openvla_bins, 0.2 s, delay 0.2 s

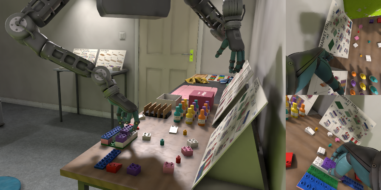R -60 127 915, -2 98 21, 91 10 -40, 25, tips 15 26 124, 24 66 126, 7 67 125, -10 43 56. L 346 -138 993, -17 77 62, -30 -64 71, 96, tips 15 12 123, 21 -106 124, 4 -106 125, -13 -107 122. Base. Camera 390, 2 -97 -22

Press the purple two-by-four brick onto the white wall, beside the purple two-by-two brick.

128 129 127 129 128 127 28 128 128 128 128 128 128 128 128 128 128 128 128 128 128 128 128 128 128 255 128 128 128 128 128 128 128 128 128 128 128 128 128 128 128
